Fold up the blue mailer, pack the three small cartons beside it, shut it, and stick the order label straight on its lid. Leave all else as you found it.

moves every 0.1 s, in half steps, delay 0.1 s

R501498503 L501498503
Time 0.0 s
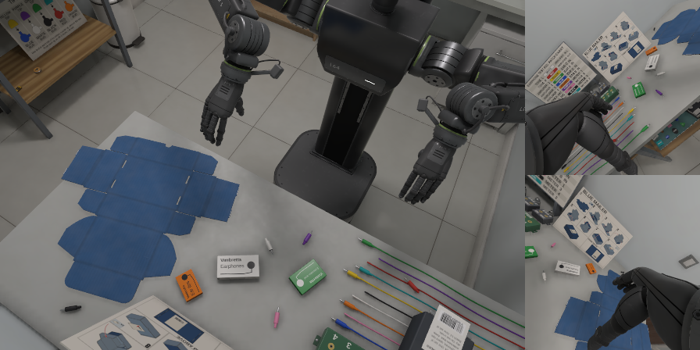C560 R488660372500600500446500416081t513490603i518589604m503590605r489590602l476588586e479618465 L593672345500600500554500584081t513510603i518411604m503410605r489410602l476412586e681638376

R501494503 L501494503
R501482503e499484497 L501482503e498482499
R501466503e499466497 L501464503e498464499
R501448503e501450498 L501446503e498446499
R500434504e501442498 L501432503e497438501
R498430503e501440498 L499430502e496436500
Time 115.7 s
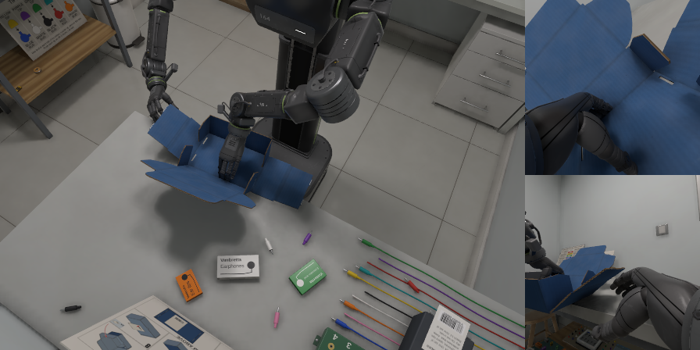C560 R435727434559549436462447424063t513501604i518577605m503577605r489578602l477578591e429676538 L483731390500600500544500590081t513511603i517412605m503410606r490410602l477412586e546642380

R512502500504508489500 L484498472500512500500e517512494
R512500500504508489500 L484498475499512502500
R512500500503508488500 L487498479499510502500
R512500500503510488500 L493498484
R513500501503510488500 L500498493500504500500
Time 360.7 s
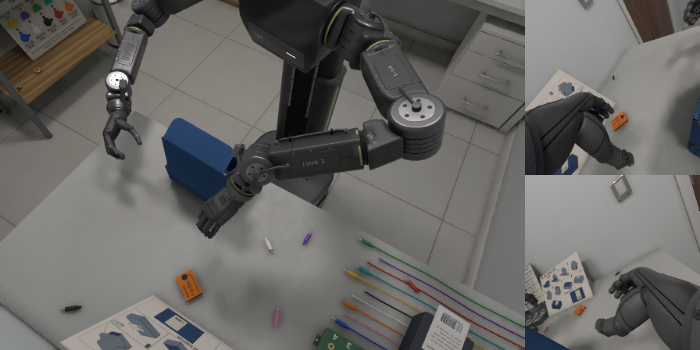C560 R419699383569526432430500429044t513511604i517568606m503567605r490567602l477570592e421675501 L483689329500600500586500550068t513500604i518420606m504421605r490420602l477420590e575623345

hold
hold
hold
hold
L481522473505502499500
L460544445509502496500
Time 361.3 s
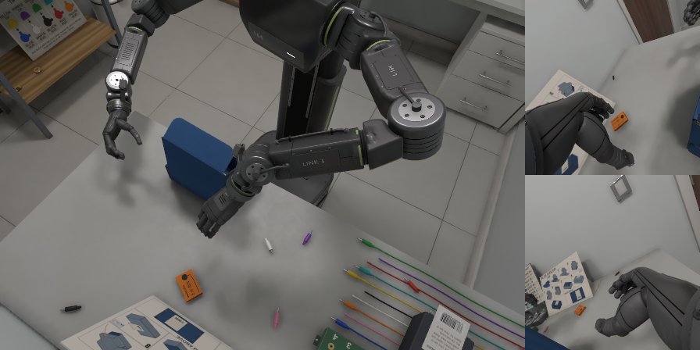C560 R419699383569526432430500429044t513511604i517568606m503567605r490567602l477570592e422675501 L483689329500600500586500550068t513500604i518420606m504421605r490420602l477420590e574623345

L442562420512502495500
L436568410
L434570409
L433570411498500503500
L434572414490498506500
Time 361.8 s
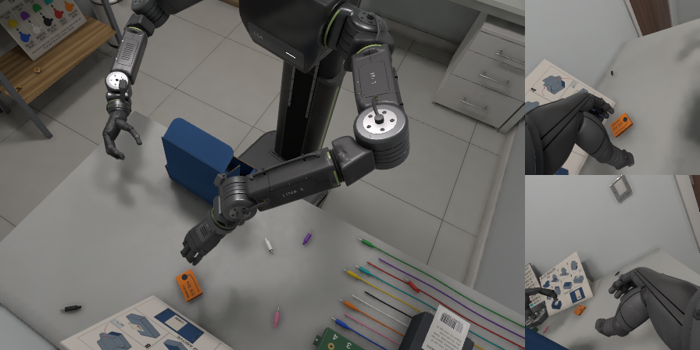C560 R419700383569526432430501429044t513511604i517568606m503567605r490567602l477570592e421675501 L471702313503600506587494549068t513500604i518420606m504421605r490420602l477420590e556633344

L437570420486498508500
L455552442
L475532467491498504500
hold
hold
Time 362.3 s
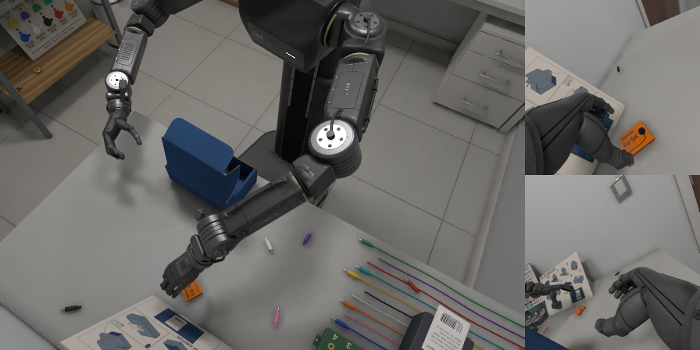C560 R418700383569526432430501429044t513511604i517568606m503567605r490567602l477570592e421675501 L462712300500600501587499550068t513501604i518420606m504421605r490420602l477420590e543644347

hold
hold
L502532501e483518509
L501562503
L501582503
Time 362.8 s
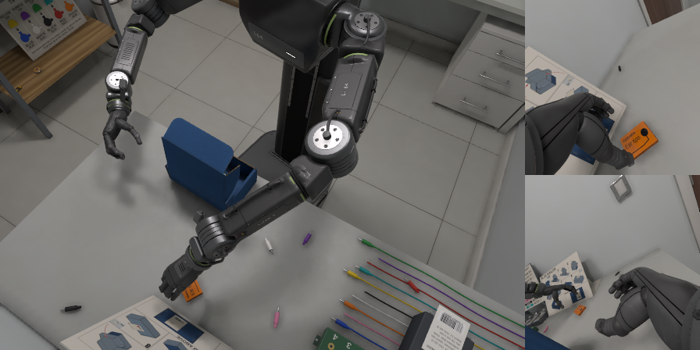C560 R419699383569526432430500429044t513511604i517568606m503567605r490567602l477570592e422675501 L461715300500600500587500550068t513501604i518420606m504421605r490420602l477420590e541647348

L501582503
L501572503
L502558504
L502538504
hold
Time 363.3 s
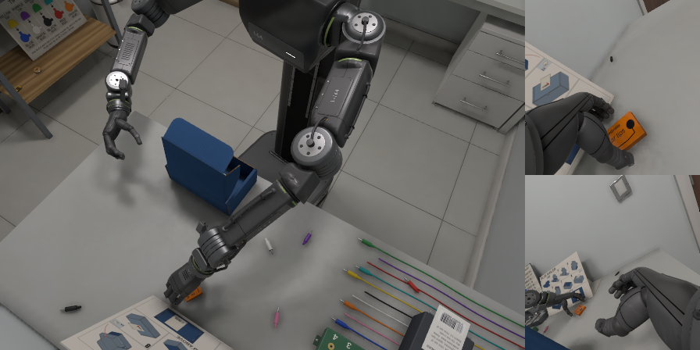C560 R419700383569526432430501429044t513511604i517568606m503567605r490567602l477570592e422675501 L461730300500600500587500550068t513501604i518420606m504421605r490420602l477420590e536657352

hold
Lt500496500i500502500m500503500r500503500l500503501
Lt500494500i500504500m500505500r500505500l500505502
Lt500494500i500504500r500505500l500505502
Lt499494500i500504500m500505500r500505500l499505501
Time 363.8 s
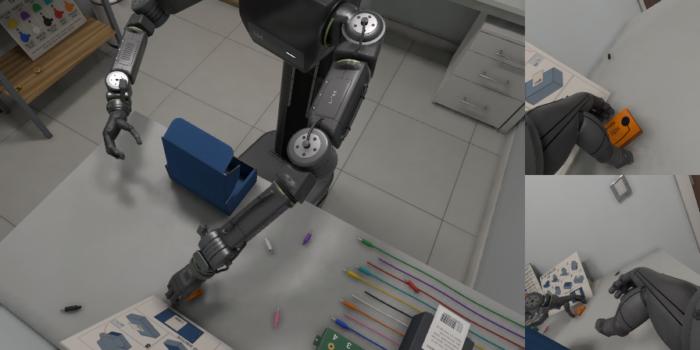C560 R419700383569526432430501429044t513511604i517568606m503567605r490567602l477570592e422675501 L461732300500600500587500550061t513497604i517423606m504424605r490424602l478424591e535658353

Lt499494500i500504500m500505500r500505500l499505500
Lt500495500i500504500m500505500r500505500
Lt500495500i500504500m500505500r500505500l500503499
Lt500495500i500504500m500505500r500505500l500505500
Li500504500m500505500r500505500l500505500
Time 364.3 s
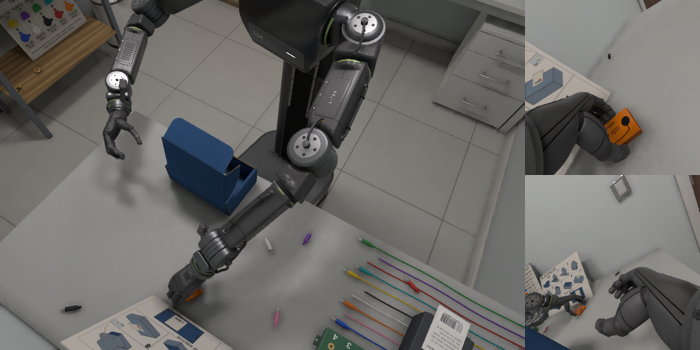C560 R419700383569526432430501429044t513511604i517568606m503567605r490567602l477570592e422675501 L461732300500600500587500550047t513489604i517429605m504431605r490431602l477431592e535658353

Lt500496500i500505500m500505500r500505500l500506500
Lt500501500i500505500m500500499r500501500l500505500
Li500505500r500499500l500505500
Lt500499500i500501500m500501500r500501500l500501500
Lt500489499i500503499m500504500
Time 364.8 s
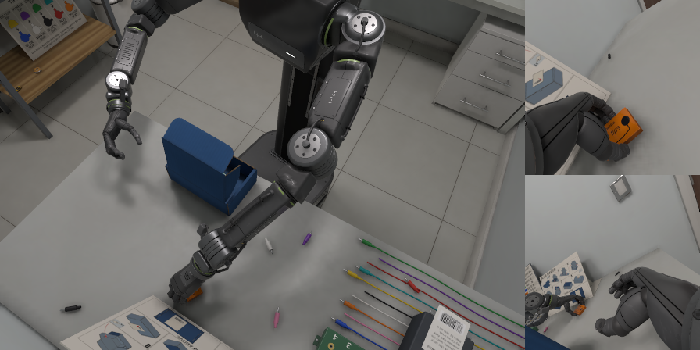C560 R419700383569526432430500429044t513511604i517568606m503567605r490567602l477570592e422675501 L461732300500600500587500550044t513490604i517434606m504433605r490434602l477439592e535658353

Lt501480497i500507499m500506499r500502500
Lt502477495i500510498m500507498r500503499
L502494504t501479496
L502472504t501479495i500512498m500508498r500504499l500501500
L503444502t500479496r500503500
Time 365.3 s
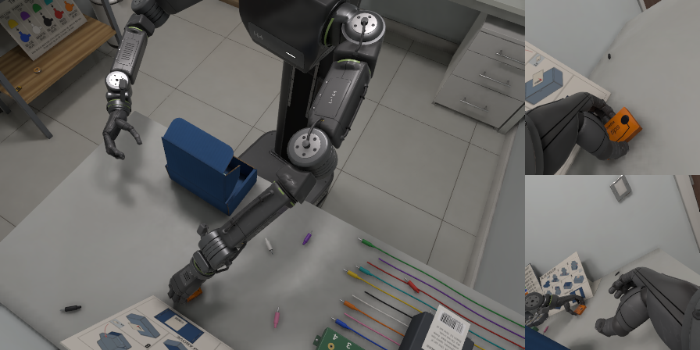C560 R419700383569526432430501429044t513511604i517568606m503567605r490567602l477570592e422675501 L461731300500600500587500550039t514486604i517434605m503435605r489435602l477438592e536657353

L502424504
L505418503e523438476
L504438505e513454485
hold
hold
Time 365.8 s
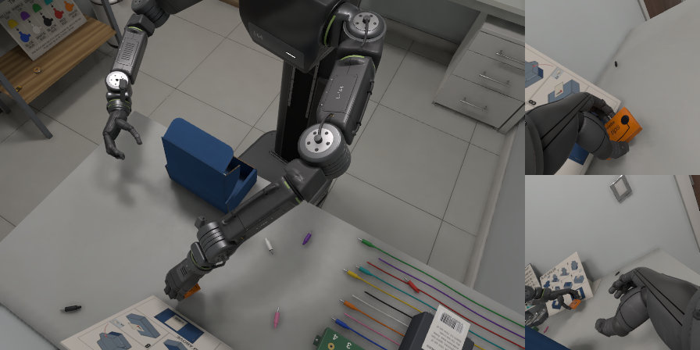C560 R419699383569526432430500429044t513511604i517568606m503567605r490567602l477570592e422675501 L461719300500600499587500550039t514486605i518434605m503435605r489435602l477439592e540647348

hold
hold
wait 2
L502496504
L501496505
hold
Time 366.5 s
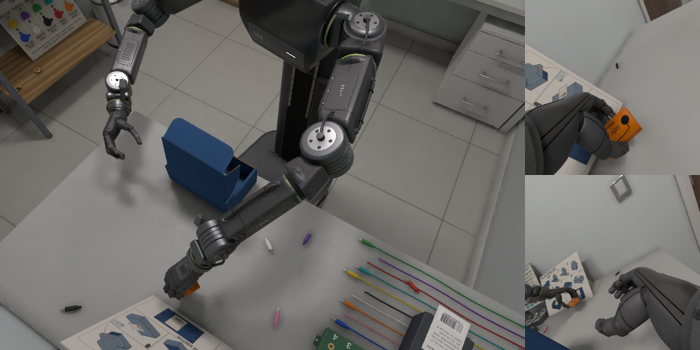C560 R419700383569526432430501429044t513511604i517568606m503567605r490567602l477570592e422675501 L461718300500600500587500550039t514486605i518434605m503435605r489435602l477439592e541647348

Lt499479495r501503499
hold
hold
R476502525502500501500
R451508550503500502500
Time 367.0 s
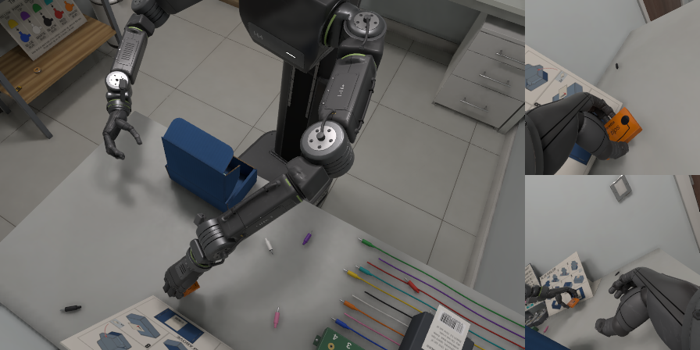C560 R418700384569526432430501429044t513511604i517568606m503567605r490567602l477570592e422675502 L461718300500600500587500550039t513486604i518435605m503435605r490435602l477439592e541647348

R430512570
R423514578503500502500
R420514579
R418516578500500500500
R418516578497500498500e517522510
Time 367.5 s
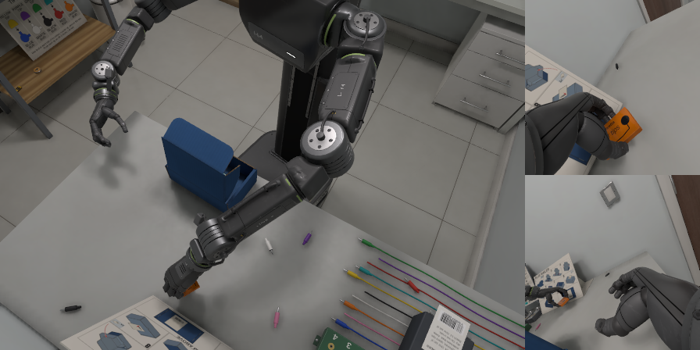C560 R403703398569528433430501429044t513511604i517568606m503567605r490567602l477570592e423675509 L461718300500600500587500550039t513486604i518435605m503435605r490435602l477439592e541647348

R423516574e516526500
R445514556497500498500e512522495
Re506512494
hold
hold
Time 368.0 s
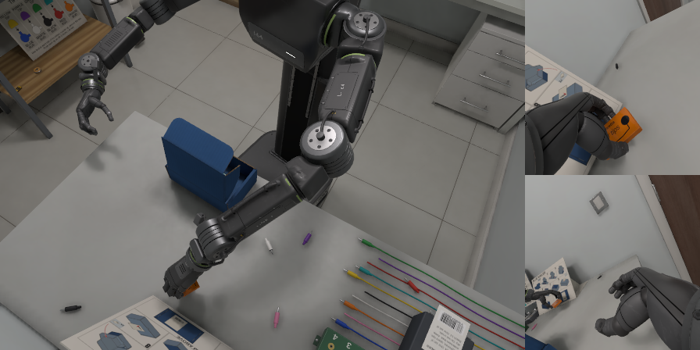C560 R392705408569526432430501429044t513511604i517568606m503567605r490567602l477570592e426678509 L461718300500600500587500550039t513486604i518435605m503435605r490435602l477439592e541647348

R502498501
hold
B499501500
B495506500
B486516500
B476527500
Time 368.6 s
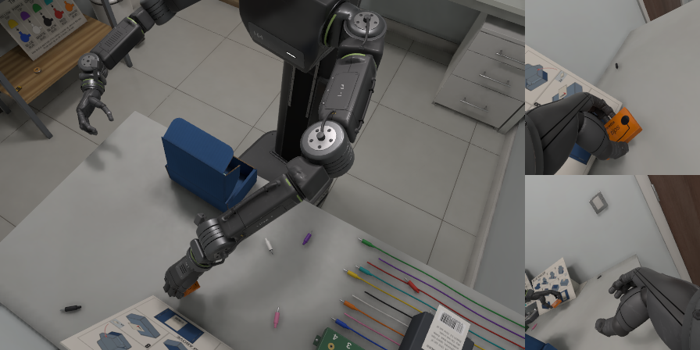C560 R393706408569525432430501429044t513511604i517568606m503567605r490567602l477570592e430678509 L462718300501600500587500550039t513486604i518435605m503435605r490435602l477439592e545646348

B469536500
R511492502499500502500 B464542500
B462544500
B463543500
B468538500
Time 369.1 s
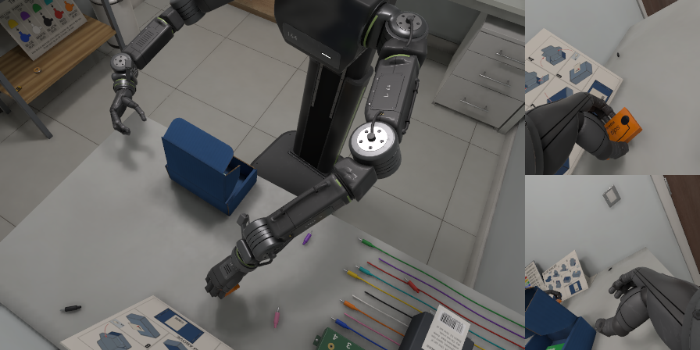C560 R423705408569526432430500429044t513511604i517568606m503567605r490567602l477570592e459679509 L492717300500600500587500550039t513486604i518435605m503435605r490435602l477439592e574647348

B474529500
B483519500
hold
hold
hold
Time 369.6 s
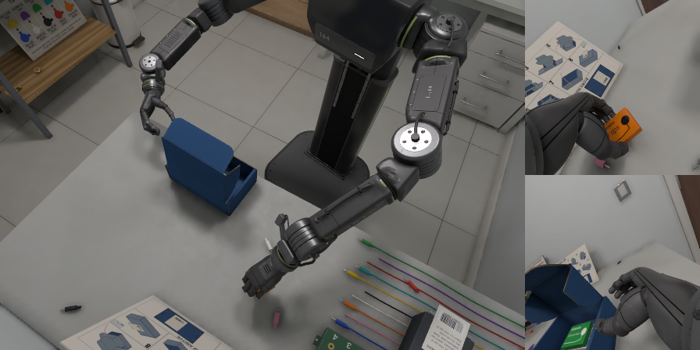C560 R438705408569526432430500429044t513511604i517568606m503567605r490567602l477570592e471679508 L506717300500600500587500550039t513486604i518435605m503435605r490435602l477439592e585647348

Lm501508499r499503500
hold
hold
R504496500
hold
